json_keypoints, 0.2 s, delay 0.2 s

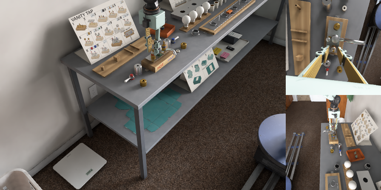R 847 491 919, 0 0 -100, -100 0 0, 38. Base. Camera -37 1519 1842, 50 -52 -69, -75 -66 -5
{"arm": {"points": [847.2, 490.6, 1038.8, 875.8, 490.4, 918.7, 817.8, 490.6, 918.9]}, "base": [0.0, 0.0, 0.000]}

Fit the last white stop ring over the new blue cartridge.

{"arm": {"points": [846.2, 490.1, 1061.1, 874.8, 490.0, 941.0, 816.9, 490.1, 941.2]}, "base": [0.0, 0.1, 0.000]}
